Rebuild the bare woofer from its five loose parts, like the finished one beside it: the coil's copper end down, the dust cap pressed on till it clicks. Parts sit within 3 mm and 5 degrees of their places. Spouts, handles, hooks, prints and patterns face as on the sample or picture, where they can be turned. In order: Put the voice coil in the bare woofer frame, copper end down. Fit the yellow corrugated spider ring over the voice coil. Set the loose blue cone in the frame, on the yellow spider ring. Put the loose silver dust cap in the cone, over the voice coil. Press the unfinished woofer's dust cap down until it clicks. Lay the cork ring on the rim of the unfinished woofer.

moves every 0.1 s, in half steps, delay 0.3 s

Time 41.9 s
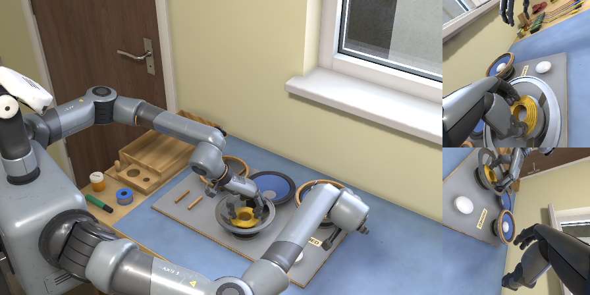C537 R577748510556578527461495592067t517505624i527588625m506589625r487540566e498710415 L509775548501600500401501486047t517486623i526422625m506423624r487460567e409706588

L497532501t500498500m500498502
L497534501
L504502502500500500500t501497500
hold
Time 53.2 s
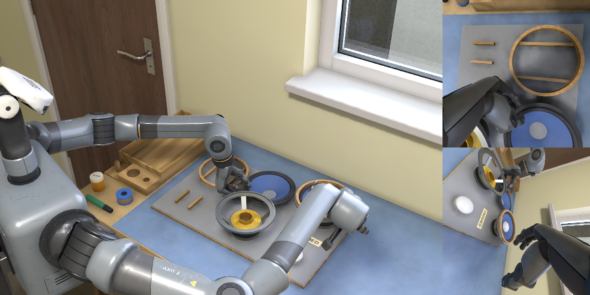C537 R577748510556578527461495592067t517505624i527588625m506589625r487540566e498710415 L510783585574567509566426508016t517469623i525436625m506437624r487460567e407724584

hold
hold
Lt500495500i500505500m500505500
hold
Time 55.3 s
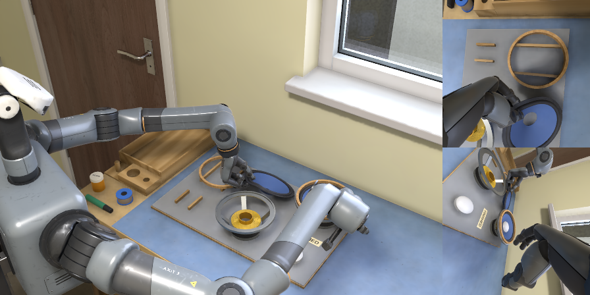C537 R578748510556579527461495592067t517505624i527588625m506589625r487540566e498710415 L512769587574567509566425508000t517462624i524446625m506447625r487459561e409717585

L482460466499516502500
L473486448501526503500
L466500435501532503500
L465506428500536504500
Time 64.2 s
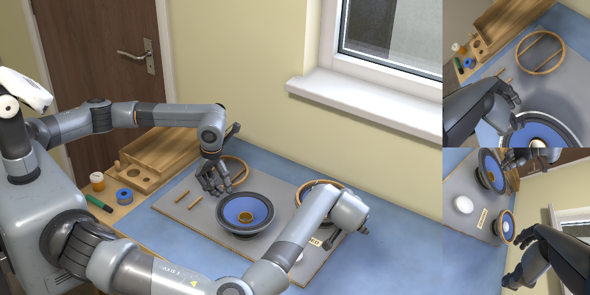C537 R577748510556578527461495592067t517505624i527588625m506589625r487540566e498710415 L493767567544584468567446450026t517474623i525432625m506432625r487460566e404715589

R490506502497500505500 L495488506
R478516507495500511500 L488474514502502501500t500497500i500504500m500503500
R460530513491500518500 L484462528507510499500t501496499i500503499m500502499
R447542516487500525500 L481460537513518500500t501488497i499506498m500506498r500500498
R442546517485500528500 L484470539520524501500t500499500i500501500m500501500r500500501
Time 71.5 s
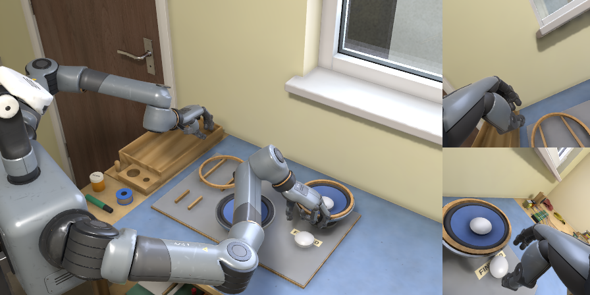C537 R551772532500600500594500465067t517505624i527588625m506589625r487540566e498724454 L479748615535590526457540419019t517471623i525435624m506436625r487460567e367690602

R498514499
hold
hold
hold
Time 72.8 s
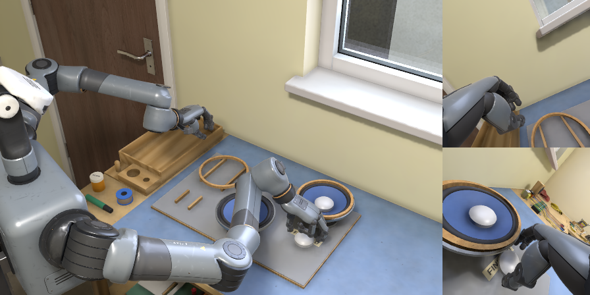C537 R551782533500600500592500461067t517505624i527588625m506589625r487540566e496728457 L479748615535590526457540419019t517471623i525435624m506436625r487460567e367690602

R500510500
R500510500
R500510500
R500508500
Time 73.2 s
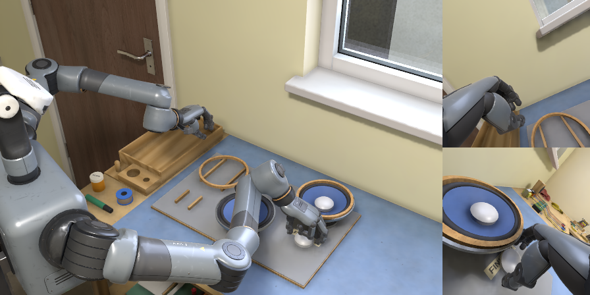C537 R551784533500600500592500461067t517505624i527588625m506589625r487540566e496729457 L479748615535590526457540419019t517471623i525435624m506436625r487460567e367690602

R500508500
R500506500
hold
hold
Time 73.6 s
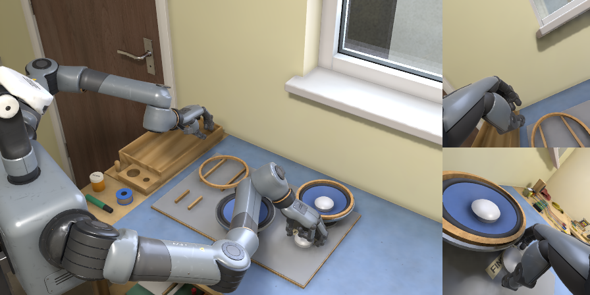C537 R551786533500600500592500461067t517505624i527588625m506589625r487540566e495729457 L479748615535590526457540419019t517471623i525435624m506436625r487460567e367690602

Rt500501500i500498500m500497500
Rt500503500i500495500m500495500
Rm500495500
Ri500495500m500495500
Rt500503500i500495500m500495500
Ri500495500m500495500
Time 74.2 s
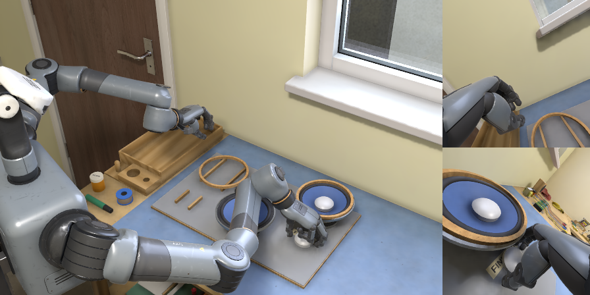C537 R551786533500600500592500461062t517506624i527585625m506585625r487540566e495729458 L479748615535590526457540419019t517471623i525435624m506436625r487460567e367690602

Rt500503500i500495500m500495500
Rt500503500i500495500m500495500
Rt500503500i500495500m500495500
Rt500498500i500495500m500499500
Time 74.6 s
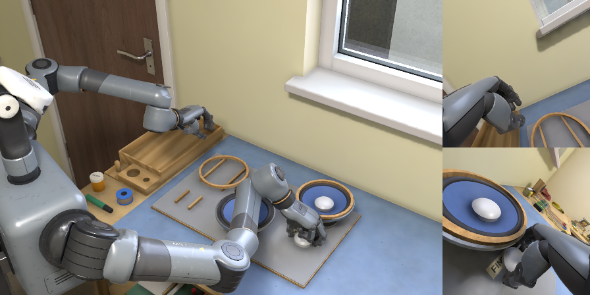C537 R551786533500600500592500461053t517510624i526579625m506579625r487540566e495729458 L479748615535590526457540419019t517471623i525435624m506436625r487460567e367690602

Rt500503500i500499500m500499500
Rt500508499i500498499m500498499r500500498
Rt501513499i500497499m500495499r500500497
R499490497
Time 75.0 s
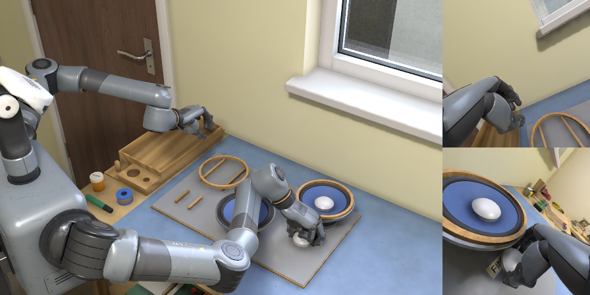C537 R551786533500600500592500461051t517509624i526576625m506576625r487540566e495729458 L479748615535590526457540419019t517471623i525435624m506436625r487460567e367690602

R498476495t500511499i499494499m500493498r500500497
R497458492r500500497e512482486
R497442489e515476483
R496426494t501511499m500494499r500500497e514472487
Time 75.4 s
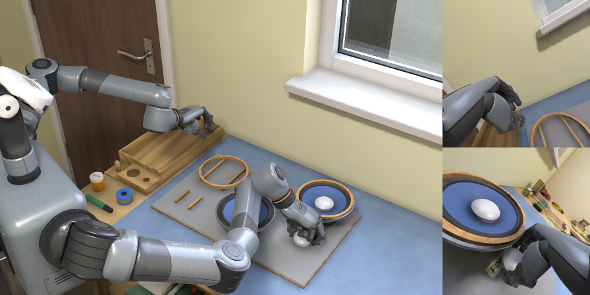C537 R550784533500600500592500461048t517511624i526576624m506576625r487540563e496729457 L479748615535590526457540419019t517471623i525435624m506436625r487460567e367690602

R496418498500498500500
R484430505498492499500
R468454510498484499500r500501498
R452478518500474500500
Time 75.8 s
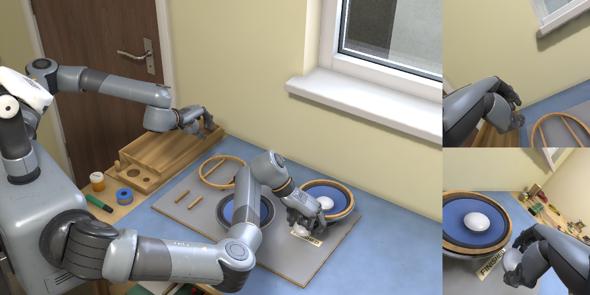C537 R549767531500600500593500462048t517511624i526576624m506576625r487540559e499723453 L479748615535590526457540419019t517471623i525435624m506436625r487460567e367690602

R442498522500468500500
R436508523500466500500r500501499
R436508523499464502500e501502485
R436506523500464500500e502500487
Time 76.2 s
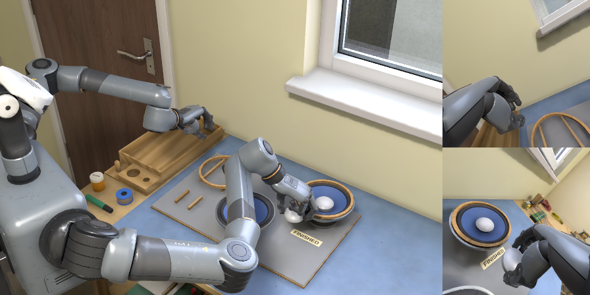C537 R540763535501600500598499479048t517511624i526576624m506576625r487541558e499723450 L479748615535590526457540419019t517471623i525435624m506436625r487460567e367690602

R434506523500464500500e499504488
R434508523500466500500e499506493
R436508523500466500500
R438506524500466500500
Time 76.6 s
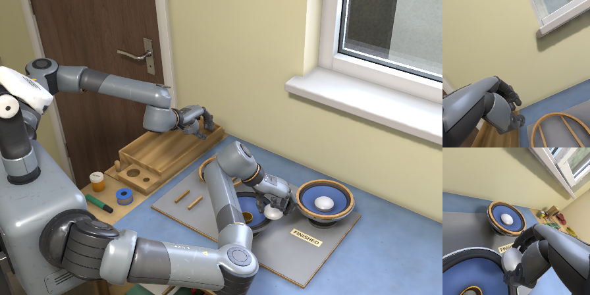C537 R526765540501600500600499506048t517511624i526576624m506576625r487542557e499723447 L479748615535590526457540419019t517471623i525435624m506436625r487460567e367690602

R442506522501468503500
R456504516501476503500
R473502509500486500500
R488502505500492500500
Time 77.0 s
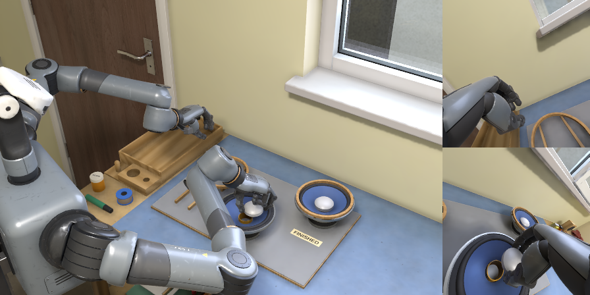C537 R513767546501600500595500531048t517511624i526576624m506576625r487542557e499725447 L479748615535590526457540419019t517471623i525435624m506436625r487460567e367690602

hold
hold
hold
hold
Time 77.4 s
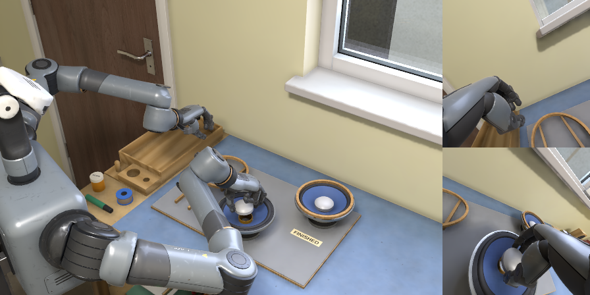C537 R509767547500600500593500538048t517511624i526576624m506576625r487542557e499725447 L479748615535590526457540419019t517471623i525435624m506436625r487460567e367690602

R503504499
R503508499
R504508500
R504508500
R503510499
R500510500
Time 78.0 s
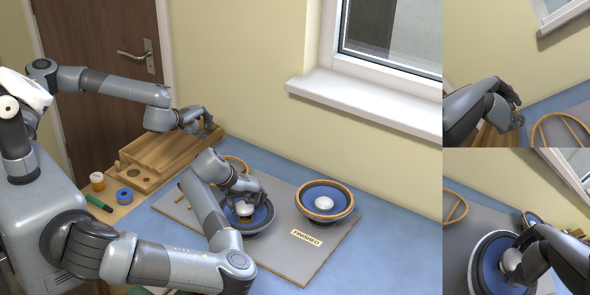C537 R510768547500600500593500538048t517511624i526576624m506576625r487542557e499726447 L479748615535590526457540419019t517471623i525435624m506436625r487460567e367690602

R500510500
R500510500
R500510500
R500510500
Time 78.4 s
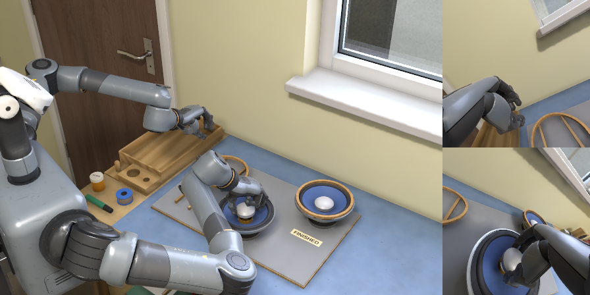C537 R510771547500600500593500538048t517511624i526576624m506576625r487542557e498726447 L479748615535590526457540419019t517471623i525435624m506436625r487460567e367690602

R500510500
R500508500
R500508500
R500510500
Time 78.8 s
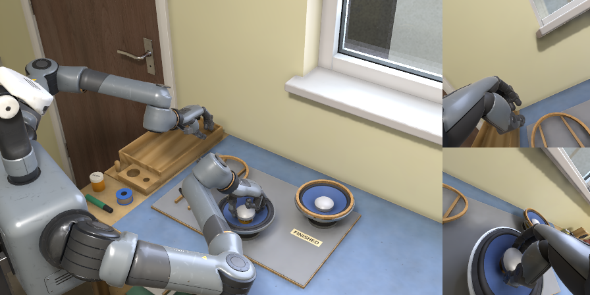C537 R510773547500600500593500538048t517511624i526576624m506576625r487542557e498727447 L479748615535590526457540419019t517471623i525435624m506436625r487460567e367690602

R498510499e500498500
R498506499
R500500500
hold
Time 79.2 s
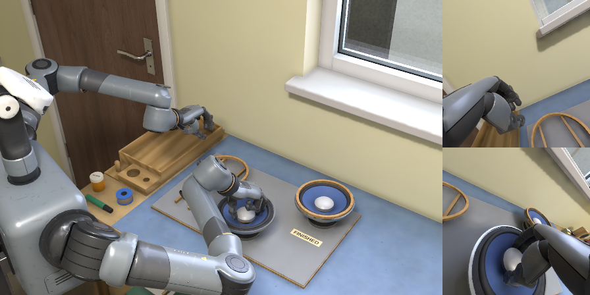C537 R510775547501600500593500538048t517511623i526576624m506576625r487542557e498728447 L479748615535590526457540419019t517471623i525435624m506436625r487460567e367690602

hold
hold
hold
hold
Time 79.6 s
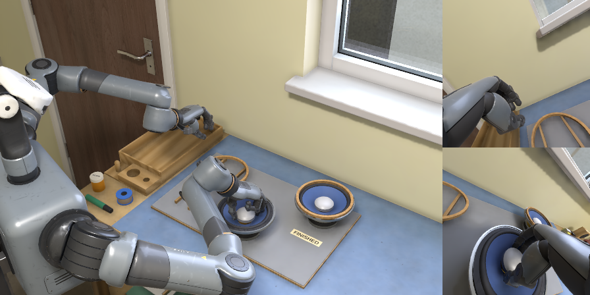C537 R510774547500600500593500538048t517511623i526576624m506576625r487542557e498727447 L479748615535590526457540419019t517471623i525435624m506436625r487460567e367690602

R500500500t501507500i500496500m500496499r500501499
R500498500t500502500i500499500m500499500r500501500
R500496500t500499500i500501500m500501500r500499500
R498494499t500499500i500502500m500502500r500499501
R498492499t500498500i500502500m500502500
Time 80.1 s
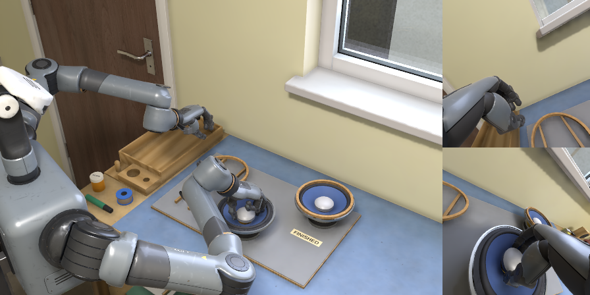C537 R510774547500600500593500538049t517511624i526576625m506576625r486543557e498727447 L479748615535590526457540419019t517471623i525435624m506436625r487460567e367690602

R498490499i500502500m500502500
R498488499t500502500i500496500m500495500r500499509
R498488499t500502500i499490500m500493500
R498490499t500503500i500496500m500496500r500499508
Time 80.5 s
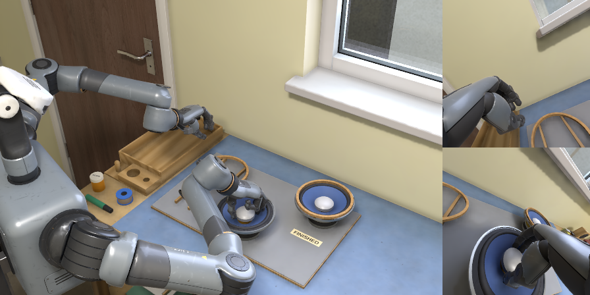C537 R510773547500600500593500538053t517509624i526578624m506579625r487542557e498727447 L479748615535590526457540419019t517471623i525435624m506436625r487460567e367690602

R498490499t500514499i500496500m500496499r500500501
R499492497t500504500i500498500m500497500r500500501
R499494497t500507500i500496500m500495500
Rt500504500
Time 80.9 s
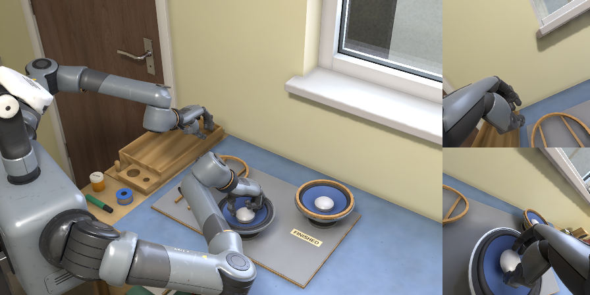C537 R510770547500600500593500538043t517513624i526572625m506573625r487540566e498726447 L479748615535590526457540419019t517471623i525435624m506436625r487460567e367690602

hold
Rt500505500
R500504500t500504500
R500508500i500498500m500498500
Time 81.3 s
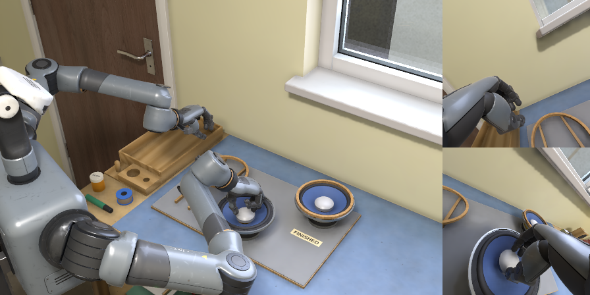C537 R509770546500600500593500538030t517521623i525568625m506568625r487540567e499726446 L479748615535590526457540419019t517471623i525435624m506436625r487460567e367690602

R500510500t501512498i499493499m500494498r500500498
R500510500t500502500i500501500m500501500r500499500
R500512500i500502500r500500501
R500516500t499497501r500500501
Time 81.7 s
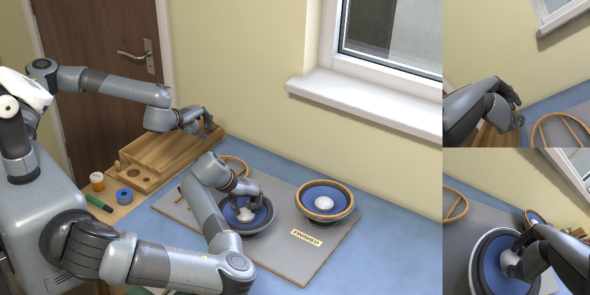C537 R510771547501600500593499538021t517527623i525564624m506565624r487540566e498726446 L479748615535590526457540419019t517471623i525435624m506436625r487460567e367690602

R500520500m500503501
R498522499499500502500
R498526499m500501501
R498530499
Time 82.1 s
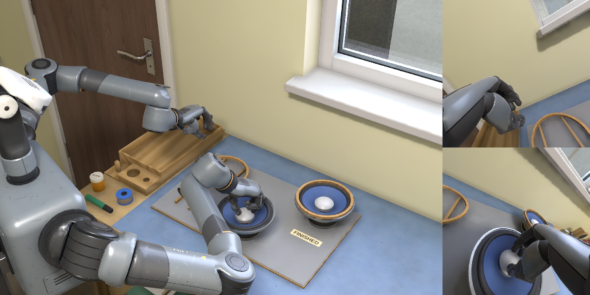C537 R510771547501600500593499537027t516525624i525568624m506568624r487540567e498727446 L479748615535590526457540419019t517471623i525435624m506436625r487460567e367690602

R498532499m500501502
R498538499t501500500
R498540499
R499544497498500504500
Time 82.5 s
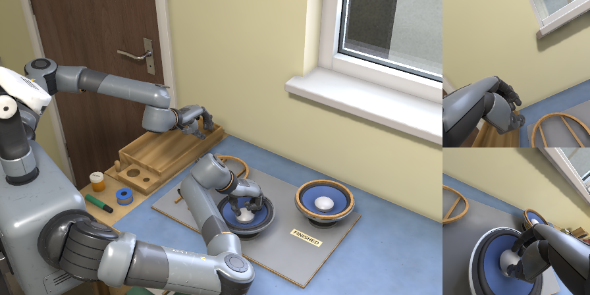C537 R510772547501600501593499537027t516525624i525568624m506569624r487540567e498727447 L479747615535590526457540419019t517471623i525435624m506436625r487460567e367690602

hold
R504504505499500502500m500501503
Rt502502500
hold
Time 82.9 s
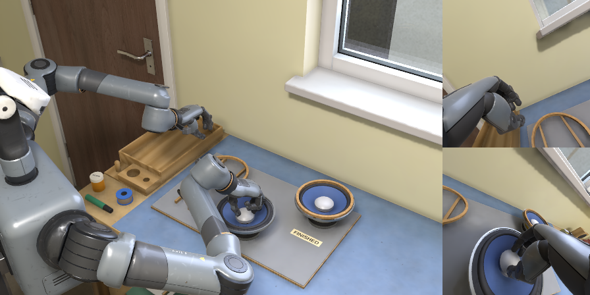C537 R510772547502600501593498537028t516523623i525568624m506568623r487540567e498728446 L478747615535590526457540419019t517471623i525435624m506436625r487460567e367690602

Rt503504500 L500498500
R499506497501500498500m500499499
R500506500t503504500m500498498
R502504501t502501500i500503500m500500498 L504504502
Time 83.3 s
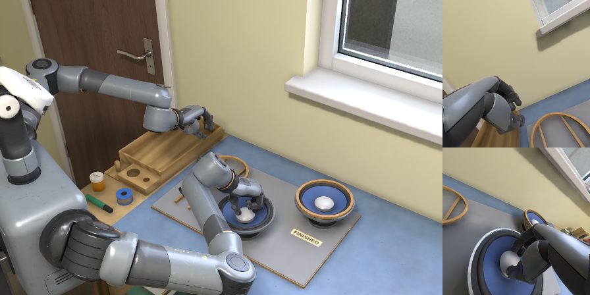C537 R510771547501600501593499537029t516524624i525568624m506570627r487540567e498727447 L479748615535590526457540419019t517471623i525435624m506436625r487460567e367690602

R501492503m500501498 L511512505498502504500
R500476500t502500500i500503500m500503499 L520520510494502508500
R503454495501500498500t500493500i501507500m500508500 L534534517490504515500
R511444483503504495500t499492500 L547548522487508520500
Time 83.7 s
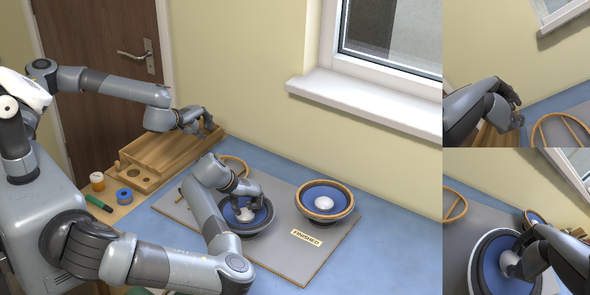C537 R510770547501600501593499537029t518524624i526570624m506570624r487540567e498727447 L480749616534591525455538419019t517471623i525435624m506436625r487460567e368691602

R533454467507510490500t498493500e509480464 L557556525486508522500
R553472453511514488500i500502500e506484445 L561558527485508524500
R566482442514516485500e501490433 L562558527484508523500
R571484435516518481500e496492428 L558554527485508521500
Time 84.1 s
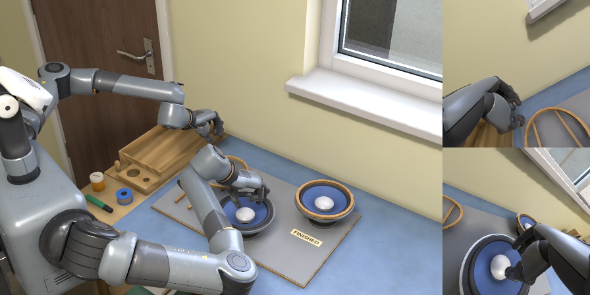C537 R513761544505600503594494534043t518517624i526576624m506577624r487540567e500724443 L489759620522596515448525418019t517471623i525435624m506436625r487460567e379695601

R573486436517520480500e493490431 L548548525488508519500
R573486436517520480500e491486435 L537536519490506515500
R571488435516520481500 L525526513493504510500
R573488436516520481500 L515516506497502505500
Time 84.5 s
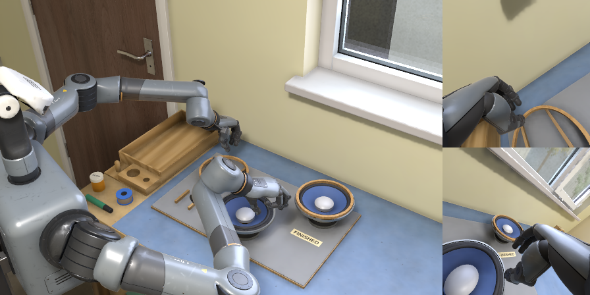C537 R529757531520597514596478519044t517516624i526577624m506577624r487540567e499721428 L501771625505600503440506420019t517471623i525435624m506436625r487460567e397702595

R573486436517520480500 L507506504
R573488436517520480500e485488454
R572488438516520481500e487486460
R569488441515518483500e486492466
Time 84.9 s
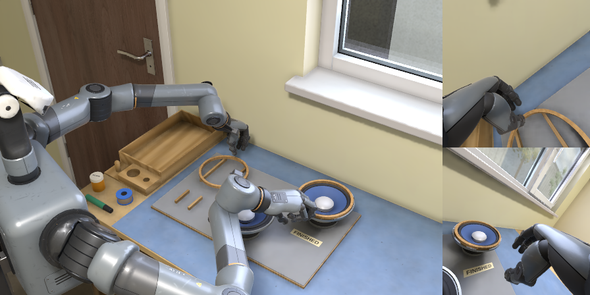C537 R548753515538590522592461499044t517516624i526577624m506577624r487540567e496719415 L504775627500600499439499421019t517471623i525435624m506436625r487460567e404706591

R560490450513516484500e489494474
R548492459510512485500
R532496474507508490500
R517498484505506496500
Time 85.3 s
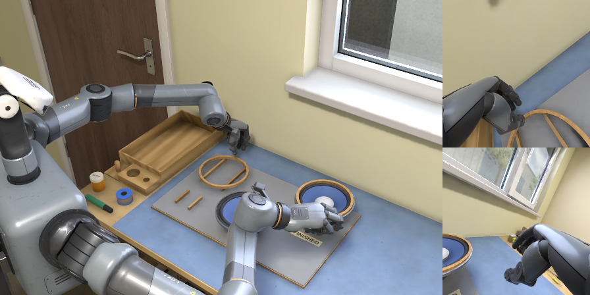C537 R561751504551582526586452485044t517516624i526577624m506577624r487540567e493717408 L504775627500600500439500421019t517471623i525435624m506436625r487460567e404706591

R508498493
hold
hold
L500502500
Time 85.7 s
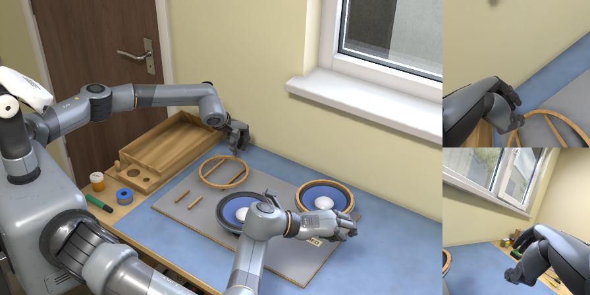C537 R566750500556579526583448479044t517516624i526577624m506577624r487540567e492717406 L504775627500600500439500421019t517471623i525435624m506436625r487460567e404706591

L498510499
L498518499
L499524502
L499526502502502501500
L499526502
